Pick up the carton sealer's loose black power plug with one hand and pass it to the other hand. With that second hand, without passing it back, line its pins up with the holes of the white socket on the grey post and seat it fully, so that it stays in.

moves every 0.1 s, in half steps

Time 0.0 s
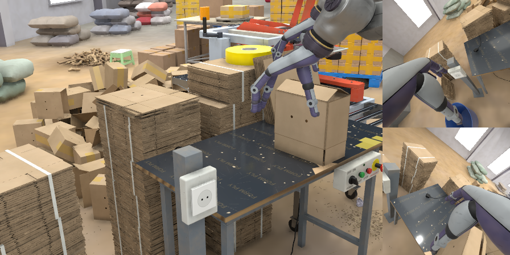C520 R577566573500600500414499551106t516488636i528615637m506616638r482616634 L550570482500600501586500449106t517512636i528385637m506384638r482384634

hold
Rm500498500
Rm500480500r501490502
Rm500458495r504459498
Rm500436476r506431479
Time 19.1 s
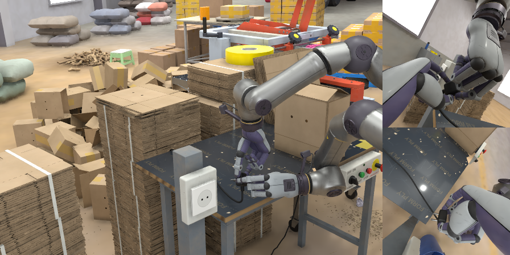C520 R532636535462588472566547558011t516527637i525576639m506532579r489528570 L533643532415525547553534577007t515471636i524427638m506469581r489472571

Rt500498500i500501500
Rt500494500i500504500m500500503r500500503
Rt501493500i501508499m500502510r500501510
Rt500495500i500506499m500502510r500501512
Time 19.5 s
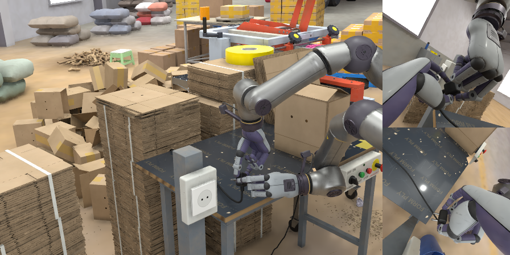C520 R532636535462588472566547558016t516523637i525579639m505532580r489528572 L533643532415525547553535577007t515471636i524426638m506469579r489472571

Ri500502500m500503510r500502511
R500498500t500498500i500501500m500502509r500502508
R504490502t500495500i500504500m500502508r500502506
R509478506m500501506
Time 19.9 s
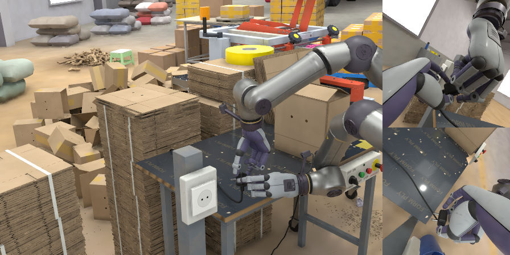C520 R532635535462588472567547558024t517519637i525583638m505535593r489530585 L533643532415525547553535577007t515471636i524426638m506469579r489472571

R516460513t500497500 L502500492503502501500
R520450516 L504500481507504500500t507468488m500500499r500500499
R522452515 L504500469511506498500
R518460512m500501501 L500502460515508497500
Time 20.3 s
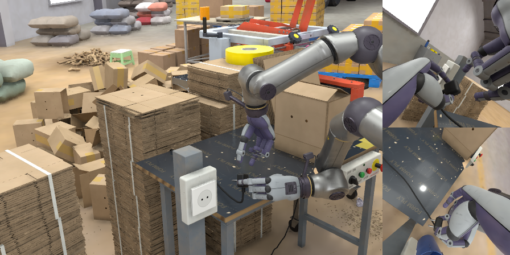C520 R536625538462588472566547558030t516515637i526587638m505536598r489531588 L533643528417523551555530577007t516471636i524426638m505468579r489472571

R514470510 L495504446519510497500
R509478506 L492506433522512497500
R504488502 L485506426524514496500
R501496502 L479506425524514496500
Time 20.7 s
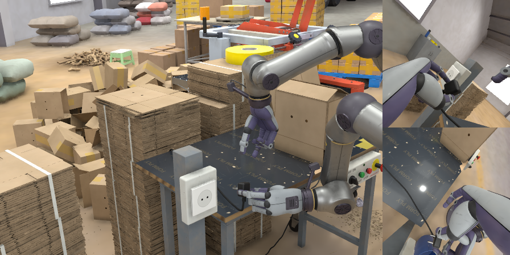C520 R538621540462588472566547558030t516515637i526587638m506537599r489531588 L532644517422516560562518576007t517471636i524426638m506468578r489472570

L469508424527514497500
L460510428528516496500
L452510438528516496500
L450510449528514496500
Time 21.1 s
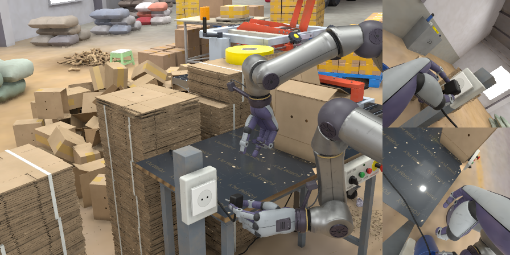C520 R538620540462588472566547558030t516515637i526587638m505537599r489531588 L524645501431503573573499569007t516471636i524426638m506468578r489472570

L451508465524512496500
L454506480521510498500
L460506490516508499500
L473504499511506498500
